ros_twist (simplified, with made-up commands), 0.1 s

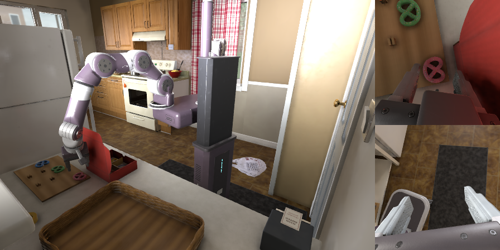R 263 -313 128, 46 26 -85, 50 -87 0, 94. L 137 605 75, 42 -6 -90, -15 -99 0, 62. Base. Camera -769 758 566, 69 -63 -36, -67 -74 1

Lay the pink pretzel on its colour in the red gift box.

right_twist: {linear: {x: 0.000, y: 0.000, z: 0.000}, angular: {x: 0.00, y: 0.00, z: 0.00}}
right_gripper: {position: 0.094}
left_twist: {linear: {x: 0.000, y: 0.000, z: 0.000}, angular: {x: 0.00, y: 0.00, z: 0.00}}
left_gripper: {position: 0.062}
cmd_vel: {linear: {x: 0.000, y: 0.000}, angular: {z: 0.00}}
